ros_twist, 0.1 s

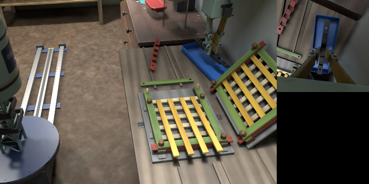R 1024 -111 78, -2 0 -100, 97 23 -2, 23. Camera 563 -1142 706, 10 77 -63, 99 -13 -1

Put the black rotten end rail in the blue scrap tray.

twist: {linear: {x: -0.004, y: -0.001, z: -0.059}, angular: {x: 0.00, y: 0.00, z: 0.00}}
gripper: {position: 0.000}
